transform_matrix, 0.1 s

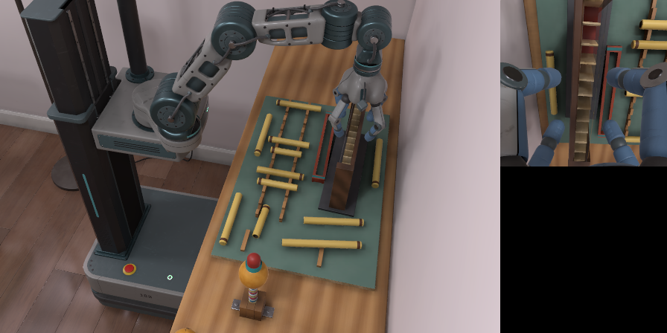R 608 -92 1035, 1 0 -100, -71 70 0, 78, tips 0 -48 157, 49 0 157, 0 49 158, -49 0 158. Base. Camera 552 -1054 1877, -14 67 -73, 98 21 1
matrix: -0.700 -0.714 0.007 0.608 -0.714 0.700 0.000 -0.092 -0.005 -0.005 -1.000 1.035; gripper: 0.078; thumb: 0.000 -0.048 0.157; index: 0.049 0.000 0.157; middle: 0.000 0.049 0.158; ring: -0.049 0.000 0.158
base: 0.000 0.000 0.000

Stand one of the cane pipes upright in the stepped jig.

matrix: -0.706 -0.707 0.032 0.626 -0.708 0.707 0.006 -0.083 -0.027 -0.019 -0.999 1.042; gripper: 0.055; thumb: 0.000 -0.036 0.157; index: 0.037 0.000 0.157; middle: 0.000 0.037 0.158; ring: -0.036 0.000 0.158
